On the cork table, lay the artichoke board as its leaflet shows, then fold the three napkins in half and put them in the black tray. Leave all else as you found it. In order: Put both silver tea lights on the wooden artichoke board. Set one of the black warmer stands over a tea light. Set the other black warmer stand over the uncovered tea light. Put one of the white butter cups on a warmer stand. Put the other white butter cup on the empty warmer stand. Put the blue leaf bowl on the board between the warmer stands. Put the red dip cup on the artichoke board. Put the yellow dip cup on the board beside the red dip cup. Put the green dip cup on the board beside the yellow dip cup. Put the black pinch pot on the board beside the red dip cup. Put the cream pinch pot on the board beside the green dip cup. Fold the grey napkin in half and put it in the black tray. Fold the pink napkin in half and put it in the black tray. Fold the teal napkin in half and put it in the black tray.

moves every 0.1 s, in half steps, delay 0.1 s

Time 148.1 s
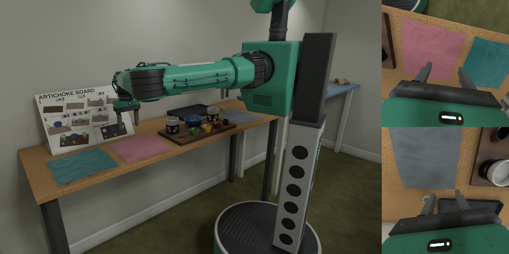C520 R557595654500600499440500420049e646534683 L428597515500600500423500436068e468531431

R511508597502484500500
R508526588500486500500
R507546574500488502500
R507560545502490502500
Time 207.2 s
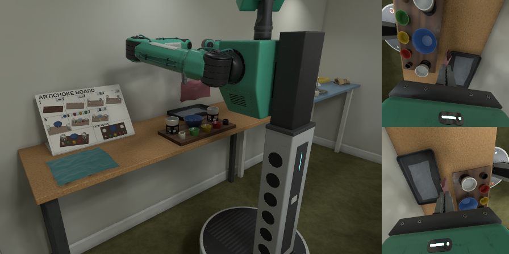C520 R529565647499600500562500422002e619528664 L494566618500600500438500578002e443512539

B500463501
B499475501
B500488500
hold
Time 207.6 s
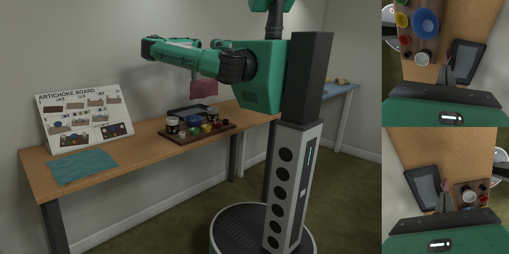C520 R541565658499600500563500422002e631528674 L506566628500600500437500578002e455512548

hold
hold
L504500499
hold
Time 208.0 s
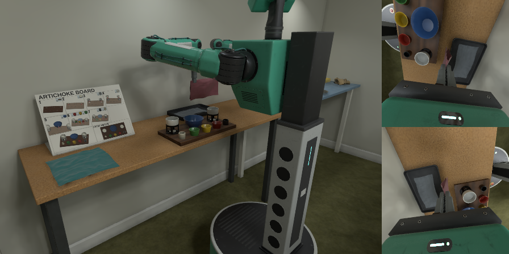C520 R541565657500600500563500422002e632528674 L506566628500600500437500578002e456512549

hold
hold
hold
hold
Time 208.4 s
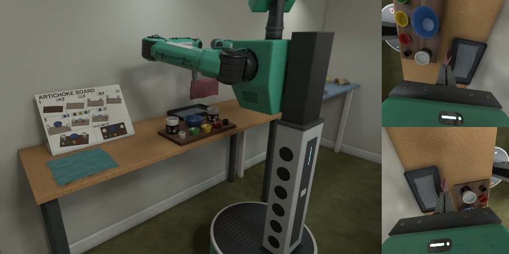C520 R542565658499600500562500422002e632528675 L506566628500600500438500578002e456512549

hold
hold
hold
R498502500502500502500 L498502500502500502500
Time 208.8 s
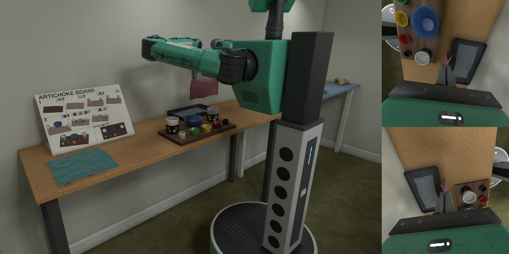C520 R541565658499600500563500422002e632528675 L506566628500600500437500578002e456512549

R493504505507500505500 L493504505507500505500
R489508510509500507500 L489508510509500507500
R488508514509500509500 L488510512509500509500
R484510517511500508500 L484510517511500508500
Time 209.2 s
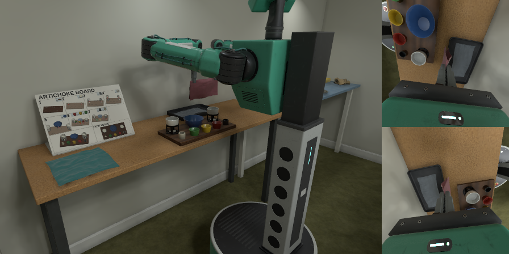C520 R540566659496600504562506422002e632528675 L505567630497600505438494578002e455512549

R483512519513500508500 L483512519512500510500
R479514521514500510500 L479514521512500510500
R478516526514500510500 L475516524514500510500
R474518530514500512500 L472518529516498512500
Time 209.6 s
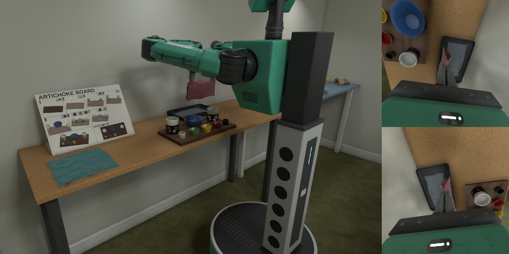C520 R536568664489599513562517423002e632530674 L501570635490599513439484577002e455512549

R470518531514500512500 L470520531514498512500
R469518533516500512500 L469520535514500512500e505504509
R467522537516500512500 L465520538516500512500e503504506
R466524540516500512500 L463522538516500512500e503506506
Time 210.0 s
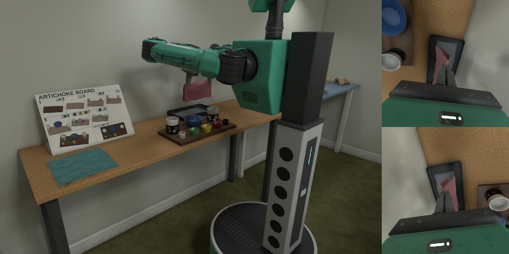C520 R529572671481596523560530425002e631532674 L494574642482596523440471575002e456514550

R464524540514500512500 L461524538514500512500
R462522540514498512500 L462524540514500512500
R462524540514498510500 L462524540514500512500
R464526540516500510500e484508499 L463528538514500512500
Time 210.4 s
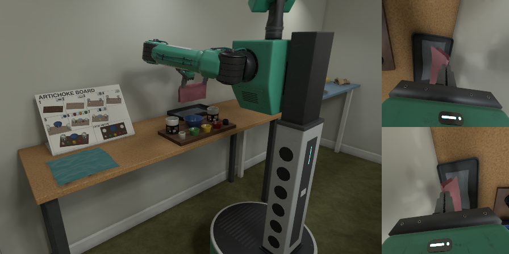C520 R521577680474591532557541429002e629535674 L486578651474591532443459571002e456516551

R467528537514500510500 L465528538514500510500
R471528535514500510500 L469530535514498510500
R474532530511500508500 L472532529511498508500
R478534526511500508500 L477534524509500509500
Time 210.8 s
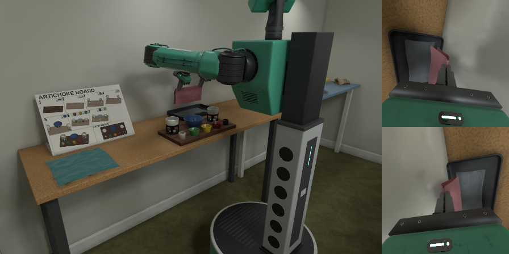C520 R514584689467585541554552434002e625539674 L479585660467585541446448566002e458522554

R481534519509500507500 L479534519509500507500
R486532514507500505500 L484534515507500505500
R490530512 L487532510e508512511
R493528509 L493530507
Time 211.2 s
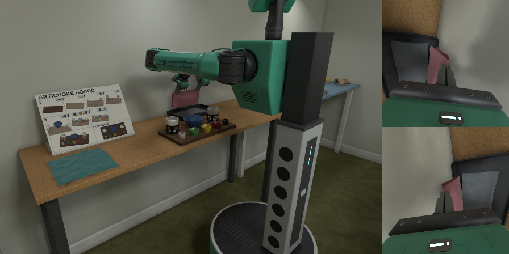C520 R510590693464582544552557436002e624542673 L475591664464582544448443564002e458526555

R495526507 L495524505
R497522505 L494522503
R496516503 L494518503
R498512500 L496514501
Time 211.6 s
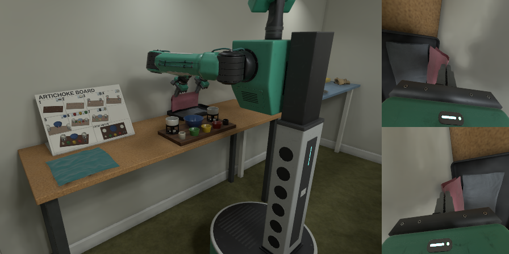C520 R509595695464582544552557436002e623544672 L474596665464582545448443564002e459528557

R498510500 L498510500
hold
hold
R502500498
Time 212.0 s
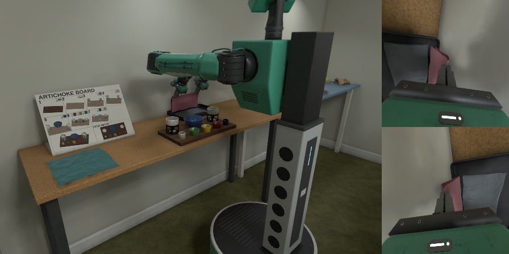C520 R509596695464582544552557436002e622545672 L474598666464582544448443564002e460529557

hold
hold
hold
hold
R502500500
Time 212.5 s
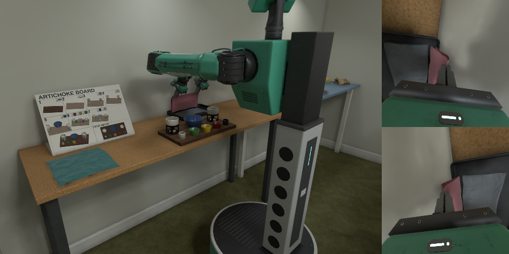C520 R509596695464582544552557436002e622545672 L474598666464582545448443564002e460529557

hold
hold
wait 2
R503504495 L501504494
R505506491 L505508491
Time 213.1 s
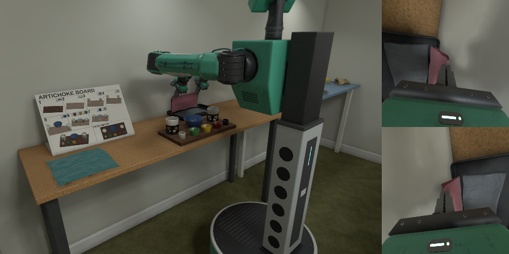C520 R509596695464582544552557436002e622545672 L474598666464582545448443564002e460529557

R508508489 L506510489
R510510488 L508510487
R512514486 L510512484
R512516484 L511516482
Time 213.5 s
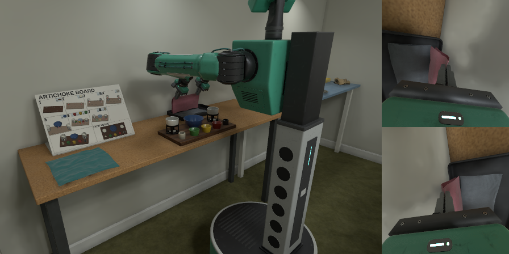C520 R510598693464582544552557436002e623546672 L476600664464582545448443564002e459530557

R513516482 L513518482
R513518482 L513518480
R515520479 L513518480
R515520479 L513520482
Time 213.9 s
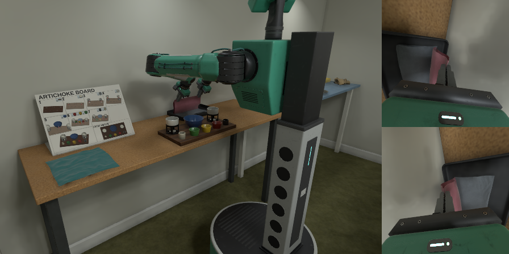C520 R513602689464582544552557436002e626549672 L479604660464582545448443564002e458532555

R515518481 L513520482
R514518484 L513520482
R513520482e504502499 L513520482
R513520482 L513520480
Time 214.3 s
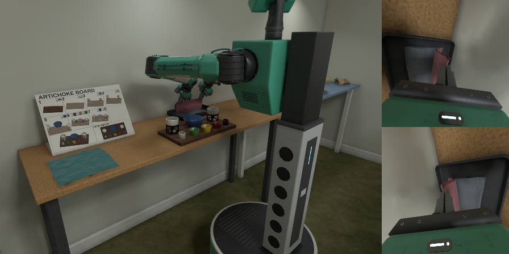C520 R516606687464582544552557436002e628550672 L481607657464582545448443564002e458534554

R513520482 L513520480
R513520482 L513522482
R513520482 L513520482500500502500
R513518482 L513520482e503502504
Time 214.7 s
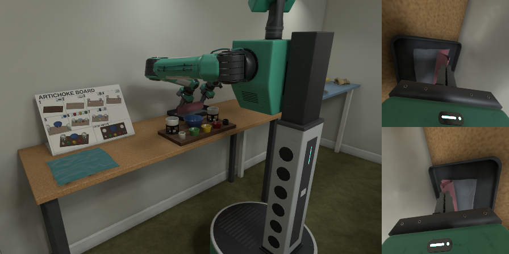C520 R519610683464582544552557436002e630551672 L484612654464582545448443564002e457536554

R515520481 L513520482
R515520481 L513520482
R513520482 L513520482
R513520482 L511520482
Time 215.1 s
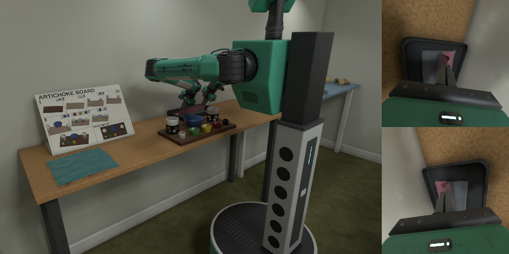C520 R522614680464582544552557436002e632554671 L487615650464582545449443564002e457537553

R513522482 L511522482
R513522482 L513522482
R512518484 L511518482
R512514486 L512516484
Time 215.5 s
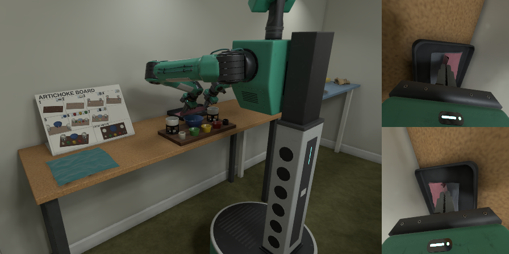C520 R524618676464582544552557436002e634556670 L489620647464582545449443564002e457540553

R510514486 L510514486
R508512489 L508512489
R507508491 L505510491
R505506493 L505508491
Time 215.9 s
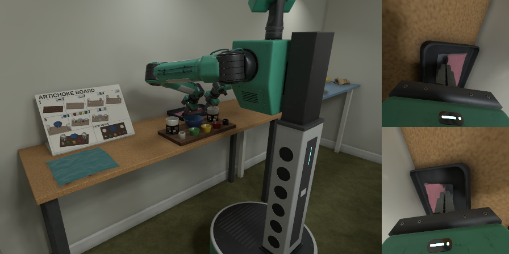C520 R526621674464582544552557436002e635558670 L491622645464582545448443564002e457542552

hold
hold
hold
R500500498500500500514 L500500498500500500514
hold
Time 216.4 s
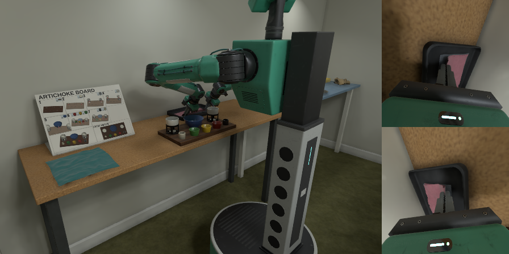C520 R527621674464582544552557436002e635558670 L492623644464582545448443564002e457543552

hold
hold
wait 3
R503496495 L503496495
R507492491 L505492491
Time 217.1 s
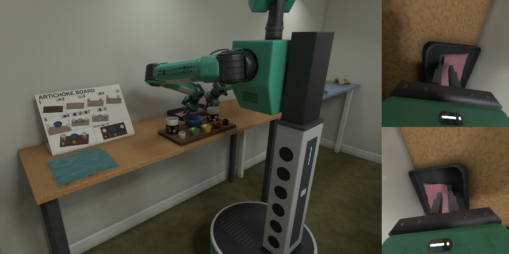C520 R526621674464582544552557436016e635558670 L492623644464582545448443564016e457543552

R510488488 L508488487
R510484484 L510486486
R511480482 L514480484
R511476482e505482505 L513476482
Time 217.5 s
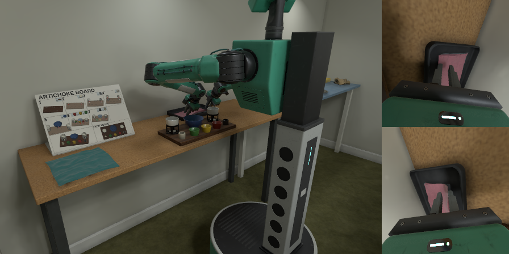C520 R528618671464582544552557436016e637557670 L493620642464582545449443564016e456541551

R512468484 L511468482
R512462484 L512462484e496472499
R512456484 L512456484e496468499
R512452484 L512452486e495470497
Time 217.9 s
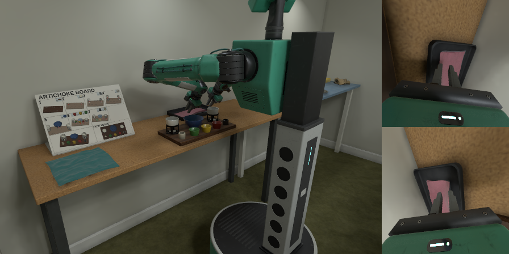C520 R531612669464582544552557436016e639554671 L496614639464582545448443564016e455537550

R510452486 L510452486e493470493
R508454487 L510454486e493470493
R508460487 L508460487e495474495
R506460489 L508462489e498474498
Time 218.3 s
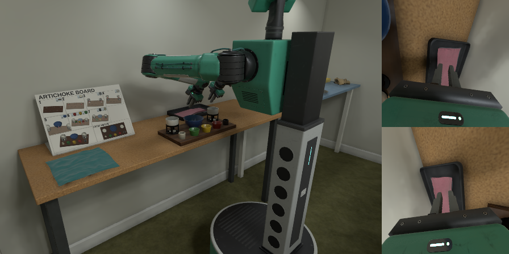C520 R533602666464582544552557436016e640550672 L498604636464582545449443564016e454531549

R506466489 L507466491
R506474489 L506474489
R505478493 L505478491
R503482493 L505482493
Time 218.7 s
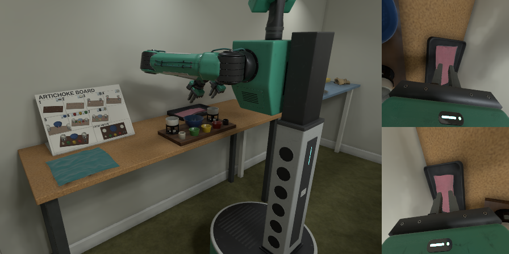C520 R534595664464582544552557436016e641546673 L499597635464582545448443564016e454527548

hold
hold
L500502498
R500500498
R499500496500500500504 L499500496500500500504
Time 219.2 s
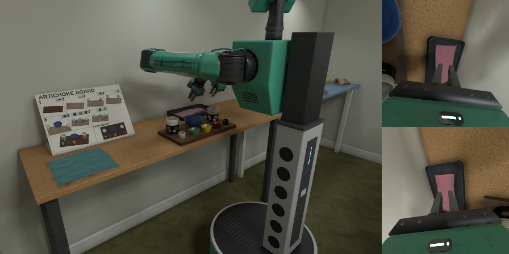C520 R535593663464582544552557436016e641545673 L500594634464582545448443564016e453526548

R496500488 L496500488
R493500479500500500504 L492498477500500500504
R487500466498500498500 L487498466497500496500
R483500456495500495504 L483500454493500493504
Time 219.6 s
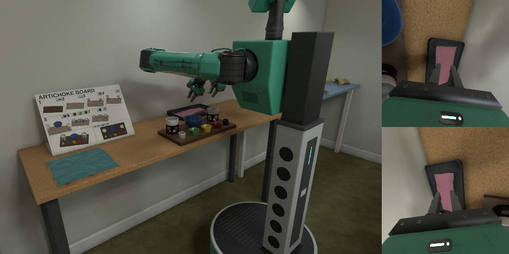C520 R534592662464582544552557436024e640546673 L499594632464582544448443564024e452526546

R477498445491500491500 L479500445491500491500
R473498433488500490503 L475498433488500490504
R470498422486500488500e424496496 L472498423486500488500e471484432
R469498416484500486504e418496491 L469498416484500488503e472482421
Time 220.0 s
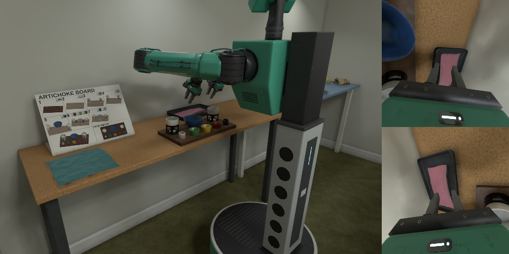C520 R529592649469587538555549432031e625546672 L494593619470587538445452568032e445524532

R468498412482500487500e415500487 L468498410484500486500e471484415
R466500410482500487504 L467498408481500485504
R466498408482500487500 L467496408481500485500
R468498410481500485504 L470496410482500487504
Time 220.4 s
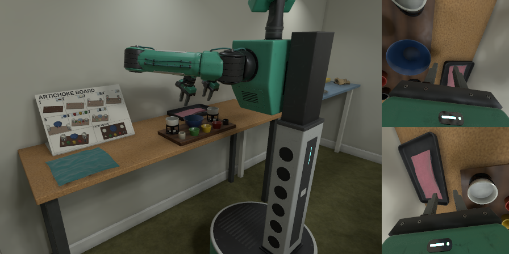C520 R523591633477593528559536428039e612547670 L488593603478593528441464572039e441522518

R468498410481500485500 L470498410482500487500
R468496410482500487503 L470496410481500485503
R468496410482500487500 L468496410481498485500
R468496414484500486500 L470496414482500487500e501492413
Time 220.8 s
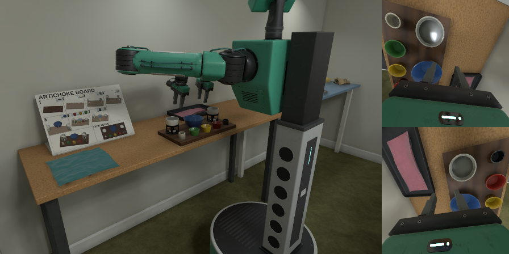C520 R516591614488598515562520424046e595549664 L481592584488598516438480576046e438522498

R472498421486500488500 L474496421484500488500
R477498431486500490500e445486470 L477496431486500490500
R481498442489500492500e454468479 L481498440489500492500
R483498454491500493500e463472482 L484496452491500493500
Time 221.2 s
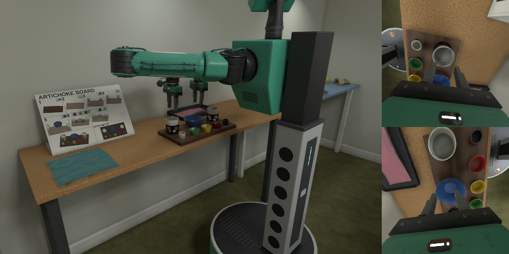C520 R509590597497600505563505423046e581550656 L475591568497600505437494577046e439521481

R488500463 L488496463493500497500
R492500475 L492498473
R496500486 L498500486
hold
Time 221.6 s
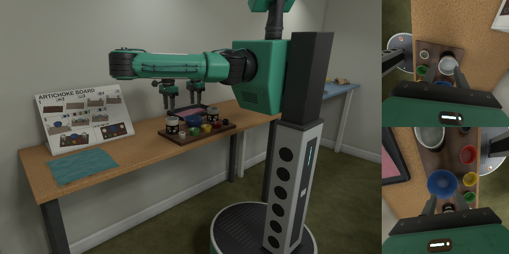C520 R506590589500600501563500423046e574547652 L471590559500600500437500577046e441522472

hold
hold
hold
hold
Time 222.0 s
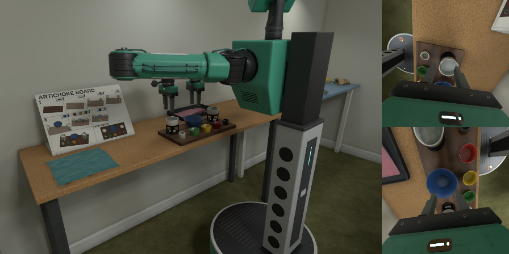C520 R506590589500600501563500423046e574547652 L471590559500600500437500577046e441522472

R504500499 L504500499
R504500501 L504500501
hold
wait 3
B500504500
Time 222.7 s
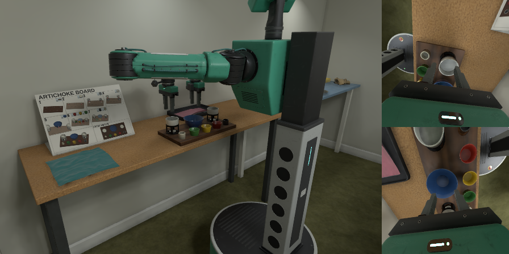C520 R506589589500600500563500423046e574547652 L471590559500600500437500577046e441522472

B500510500
B500518500
R499502496 B500526500
B500534499
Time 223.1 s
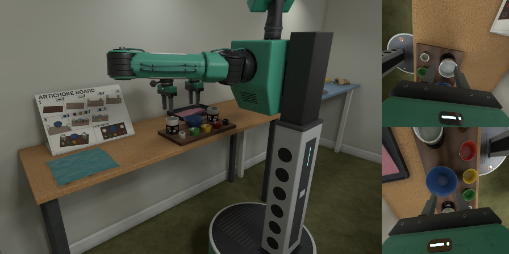C520 R503589587500600500563500423046e571547649 L469590557500600500437500577046e438522469

B500540499
L502502498 B499546500
B499552500
B500557500
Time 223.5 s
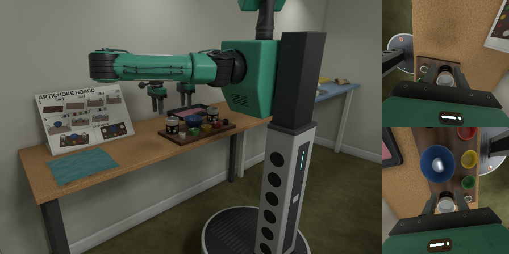C520 R489589575500600500563500423046e554547635 L454590545500600500437500577046e421522456

B500561500
B499566500
B499569499
B500571499
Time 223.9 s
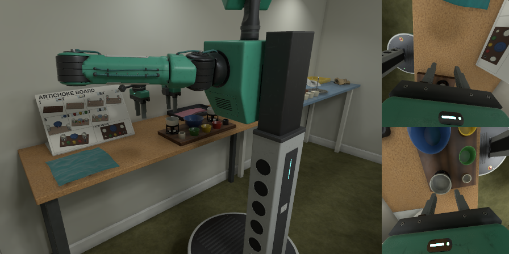C520 R471590561500600500563500422046e539547623 L437590531500600500437500578046e406522443

B500572500
B500572500
B499572500
B499571499
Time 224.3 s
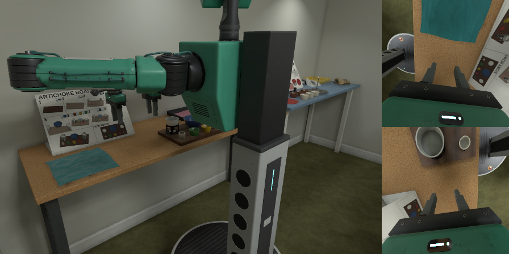C520 R448589541500600501563500422046e516547604 L414590511500600500437500578046e383522424

B499570500
B500567500
B500562500
B500557499
